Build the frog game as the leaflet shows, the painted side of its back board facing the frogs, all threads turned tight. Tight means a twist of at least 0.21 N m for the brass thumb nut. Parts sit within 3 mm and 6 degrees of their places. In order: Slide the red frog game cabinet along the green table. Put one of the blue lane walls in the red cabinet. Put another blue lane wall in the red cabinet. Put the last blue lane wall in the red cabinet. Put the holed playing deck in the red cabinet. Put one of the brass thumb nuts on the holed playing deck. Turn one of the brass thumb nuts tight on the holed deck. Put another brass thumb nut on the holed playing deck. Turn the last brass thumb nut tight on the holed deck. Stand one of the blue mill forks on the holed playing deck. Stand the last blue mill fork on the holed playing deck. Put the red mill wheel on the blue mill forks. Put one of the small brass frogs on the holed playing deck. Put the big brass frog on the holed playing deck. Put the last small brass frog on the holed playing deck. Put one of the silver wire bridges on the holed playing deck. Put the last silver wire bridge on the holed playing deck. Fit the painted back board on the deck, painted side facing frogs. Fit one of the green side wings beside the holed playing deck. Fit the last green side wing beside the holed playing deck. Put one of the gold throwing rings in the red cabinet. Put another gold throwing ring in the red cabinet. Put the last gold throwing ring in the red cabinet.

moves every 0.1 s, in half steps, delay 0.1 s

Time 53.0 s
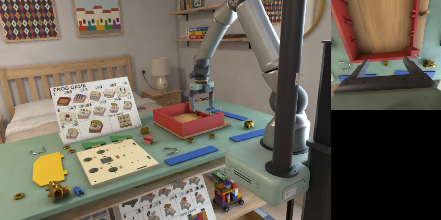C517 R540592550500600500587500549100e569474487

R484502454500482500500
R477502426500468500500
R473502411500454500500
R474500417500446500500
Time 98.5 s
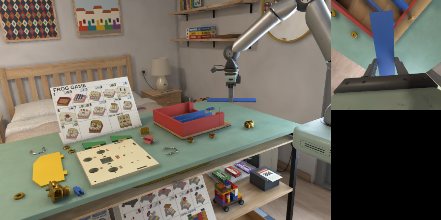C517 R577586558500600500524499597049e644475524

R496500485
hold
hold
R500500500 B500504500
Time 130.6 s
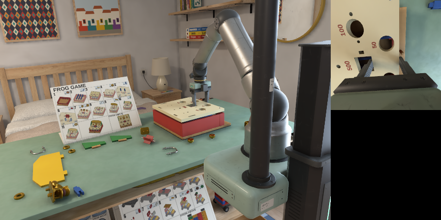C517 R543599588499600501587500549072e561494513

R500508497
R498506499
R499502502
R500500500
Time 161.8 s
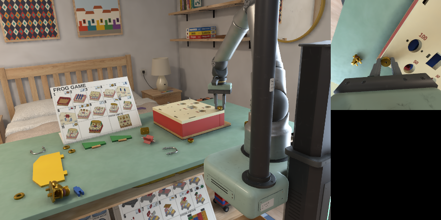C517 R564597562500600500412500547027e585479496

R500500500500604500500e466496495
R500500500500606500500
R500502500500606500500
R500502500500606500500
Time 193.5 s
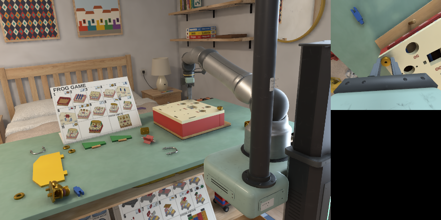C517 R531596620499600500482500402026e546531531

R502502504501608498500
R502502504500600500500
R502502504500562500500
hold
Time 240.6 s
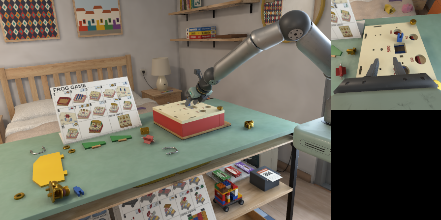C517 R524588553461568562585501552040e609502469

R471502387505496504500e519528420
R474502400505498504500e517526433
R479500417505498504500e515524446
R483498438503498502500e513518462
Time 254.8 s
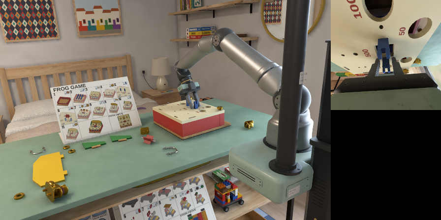C517 R535596574526585454587500549034e562510529

R493476512
R484458518
R470444518500498503500
R452440497504496505524
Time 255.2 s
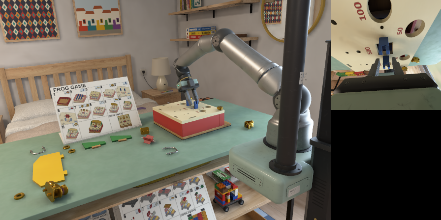C517 R532589577526585455587500549034e561511530

R432454460509492509500
R416472431513490512500
R413486422515488513500
R413492422515486516500
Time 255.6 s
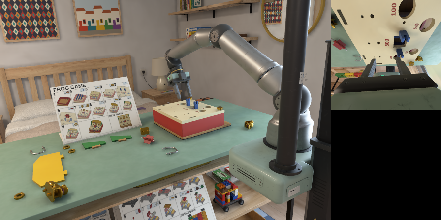C517 R516581567522590463583503555058e557502519

R413498422517484517500
R413504422520484517500
R412516423520484517500
R417532427518484516500
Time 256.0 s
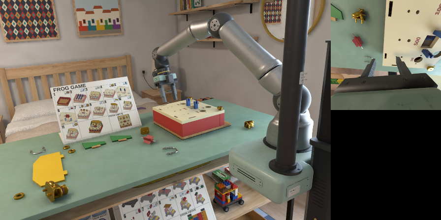C517 R497581550514597478576504565058e554494507

R424554435518486516500
R435572443518488513500
R447580454515488511500
R457576464511490508500
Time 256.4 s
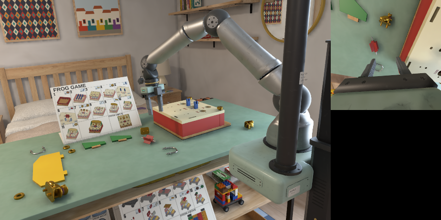C517 R481594536505600493568502573058e546495500

R467564474508494506500
R477548478506494505500
R485532487505496504500
R491518491503498502500
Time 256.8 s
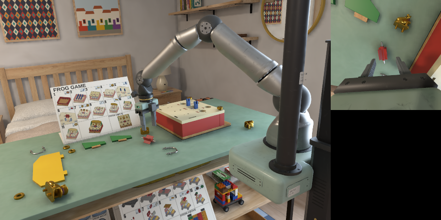C517 R474607530501600499564500577058e541499498

R495510496
hold
hold
hold
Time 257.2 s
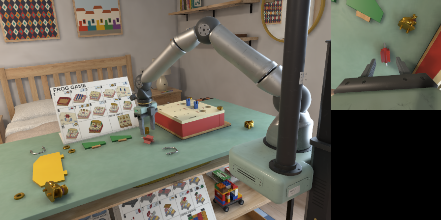C517 R473609529501600500563500577058e540499498

R500500500
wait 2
R500520500
R500542500502500501500
R499552502
R498548499
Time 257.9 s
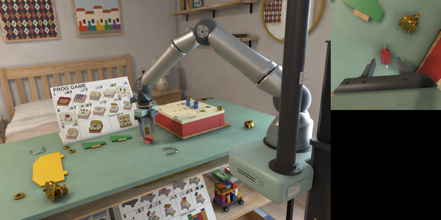C517 R473615529501600500563499577058e538503499

R498538499
R500526500
R500514500
hold
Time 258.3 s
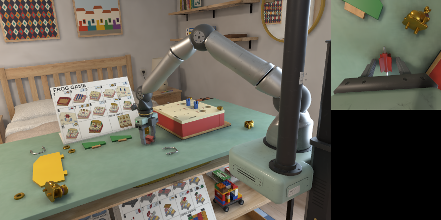C517 R473623529500600501563499577058e536506500

hold
R500500500499500502461
R500500500
hold
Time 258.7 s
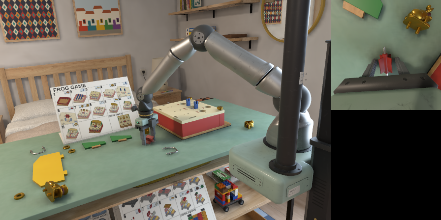C517 R473623529500600500563500577031e536506500

hold
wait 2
R500478500
R502454504
R517430515500504500500
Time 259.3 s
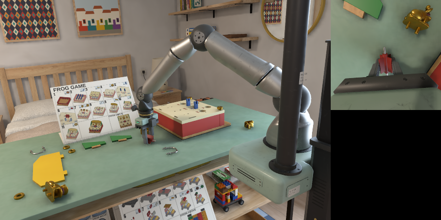C517 R473619529499600500563500577031e538503500

R530414527500508500500
R540400534500512497500
R543396539500512497500
R550400547500512500500
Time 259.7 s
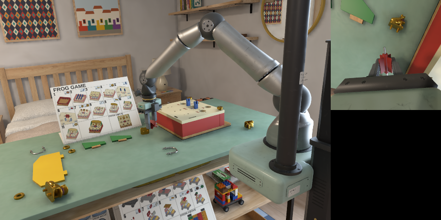C517 R480600535500600500568500573031e549492498

R561412555500514500500
R573438566498516499500
R581462576498516499500
R587482581500514500500
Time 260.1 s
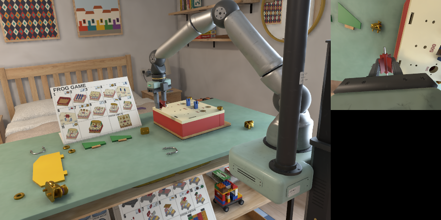C517 R494583549500600500576500565031e560485499

R591494582500514500500
R590498583500514500500
R589498582501514498500
R585498577501514498500
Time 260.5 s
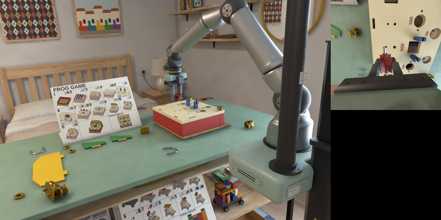C517 R515581567500600500583500556031e568484505

R575498570500512500500
R557514551
R535530530500504500500
R515532513
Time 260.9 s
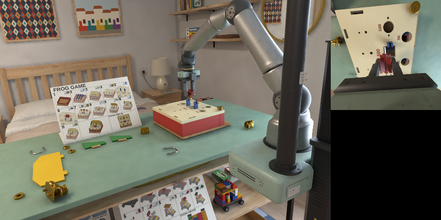C517 R529583580500600500586500550031e572486511

R504522505
R500512500
R500508500
hold
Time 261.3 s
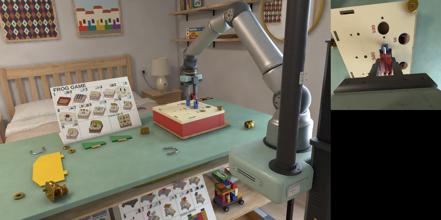C517 R531587581500600500587500550031e572487512

hold
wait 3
R500502500
R500506500
R498510499
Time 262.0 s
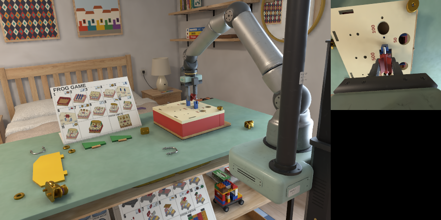C517 R531588581500600500587500550031e571487512

R498512499
R501512498
R501510498
R500510500
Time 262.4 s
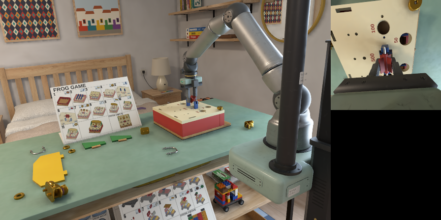C517 R531591581500600500587500550031e571488513

R499510502
R500510500
R500510500
R500512500
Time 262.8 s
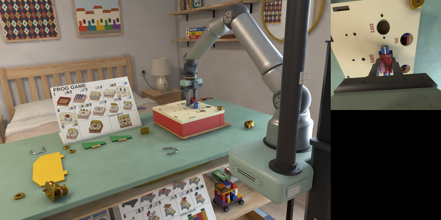C517 R530593581500600500587500550031e570489514

R500510500
hold
hold
R500502500498500499521
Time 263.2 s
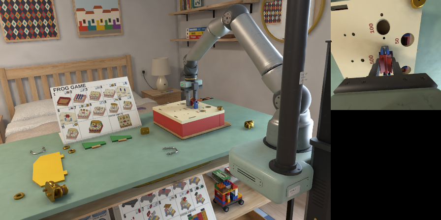C517 R530594581500600500587500550031e570489514

hold
R500502500500500500500
hold
R500486500
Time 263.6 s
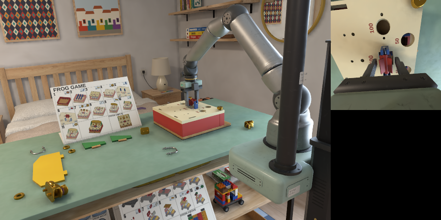C517 R530595581500600500587500550052e570489514

R500468500
R492448497
R474434491500502500500
R445444480500504500516
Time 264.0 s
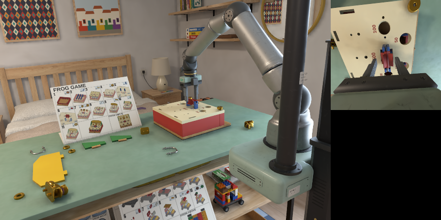C517 R528584580500600500587500549052e571486511

R411474470500504500500
R390496461500504500500
R385502458500506500500
R385504458500506500500
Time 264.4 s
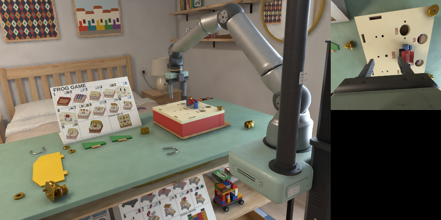C517 R506581572500600500589500546068e561490508

R385510461500506500500
R391524463500506500500
R398546463500506500500
R412568468502506501500
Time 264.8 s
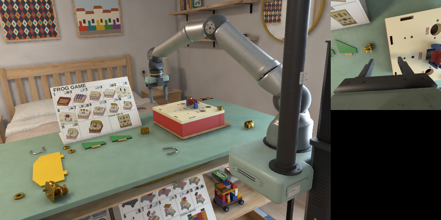C517 R481586564501600500591499541068e546501508

R431578476
R449574482500504503500
R459566488499504502500
R471548489500502500500
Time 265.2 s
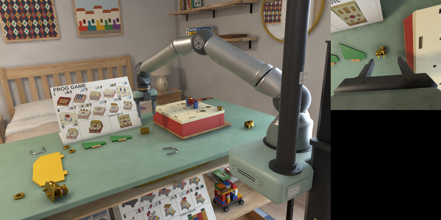C517 R468602560500600500592500538068e537513509

R483532493
R490516497
R494508501
R498502499
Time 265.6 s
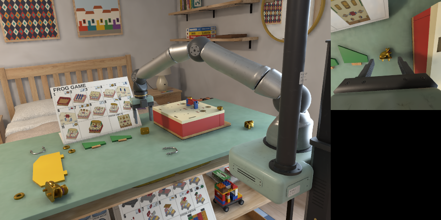C517 R466607559501600500593499538068e534517509

hold
hold
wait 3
R499522502500502500500
R499544502500504500500
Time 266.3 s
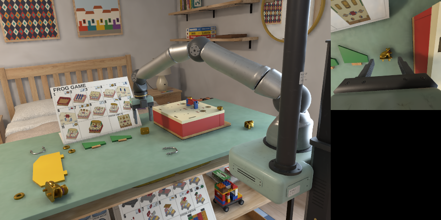C517 R466608558500600500593500538068e534518509

R500554500
R501550498
R500542500
R500530500
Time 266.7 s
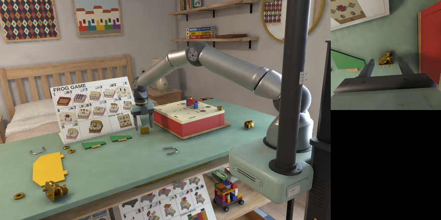C517 R466619558501600500593499536068e532523510

R500514500
hold
hold
R500500500500502500465
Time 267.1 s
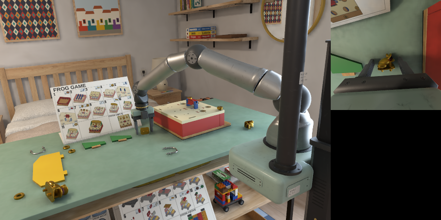C517 R466622559500600500593500536068e531524510

hold
hold
hold
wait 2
R500480497
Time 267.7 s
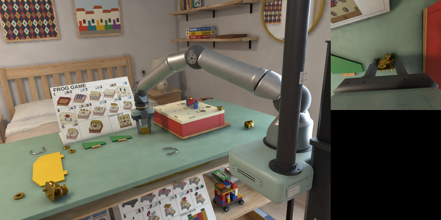C517 R466622559500600500593500536047e531524510

R497464490500502500500
R490466460500514500500
R480482426500526500500
R473492401500532500500
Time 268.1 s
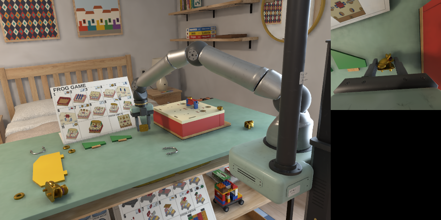C517 R464616552500600500596500528047e531518504

R470498392500536500500
R470500389500540500500
R468500388500540500500
R470498392500538500500
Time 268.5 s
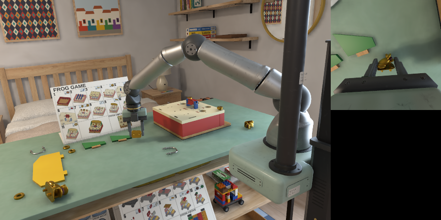C517 R457616528500600500600500500047e526512489

R471500394500536500500
R474500407500530500500
R479504423500526500500
R487516453500516500500
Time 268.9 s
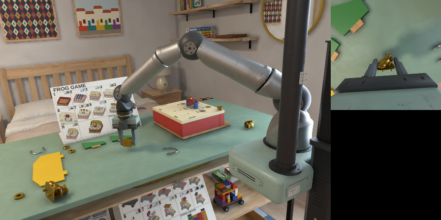C517 R451616506500600500597500474047e523511477

R494528481500508500500
R498528496
R500520497499500502500
hold
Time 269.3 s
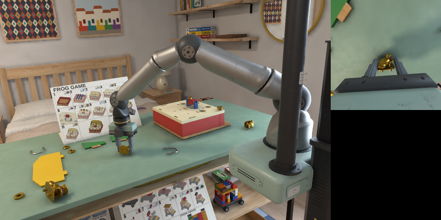C517 R449621502500600500595500469047e521514475

hold
hold
R500502500500500500515
hold
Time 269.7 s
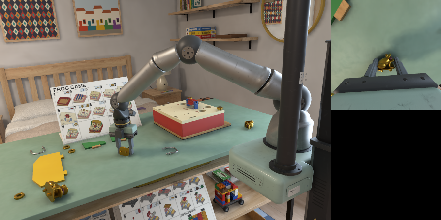C517 R449622502500600500595500469054e521514476

hold
hold
R500496500
R500478500
R500458503497500500506
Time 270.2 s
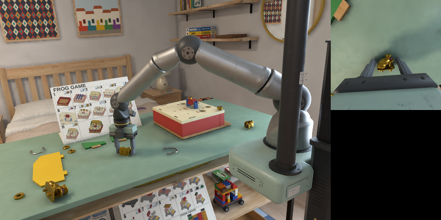C517 R449621502500600500595500469062e522513475

R507446515482500507500
R511446525466500512500
R511462525454502519500
R507484515447502521500
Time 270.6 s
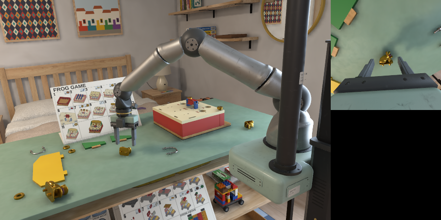C517 R451610505493598483595502468068e529507488

R506494512446502520500
R506494512445502521500
R506492512446502520500
R507496515450500518500
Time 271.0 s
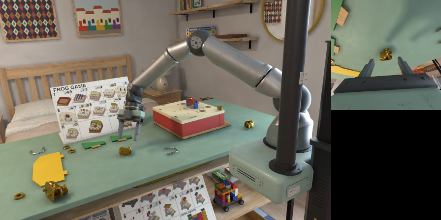C517 R452608508478581447594503466068e536514509

R507508518458500517500
R507518520467502515500
R507518518476502510500
R506514512486500505500
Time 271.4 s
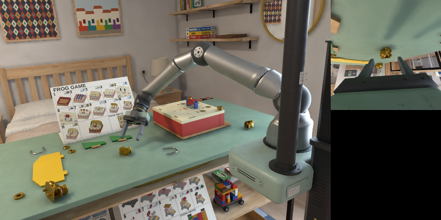C517 R454610512469560426593504464068e540526522

R504508505493500502500
R500504503496500502500
hold
hold
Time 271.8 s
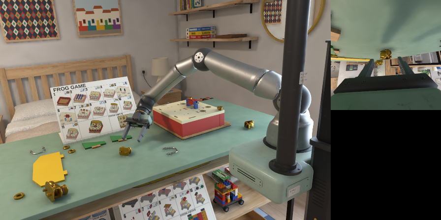C517 R454612513468555423593505464068e540529523

hold
hold
hold
R493512482500502500500
R486524465500504500500
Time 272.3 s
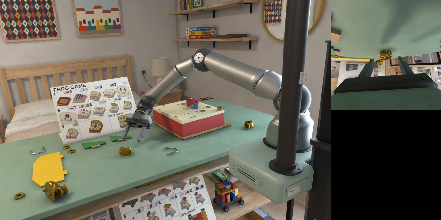C517 R454613512467555423593505463068e540529523

R483530458
R484528461500502500500
R485522467
R489516477500502500500
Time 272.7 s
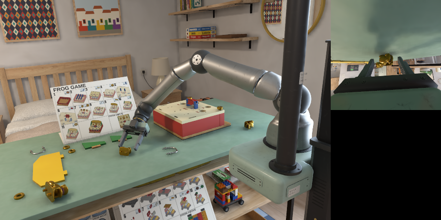C517 R450619503466555424592504462068e537531521

R495508489
R498502496
hold
R500500500500500500465
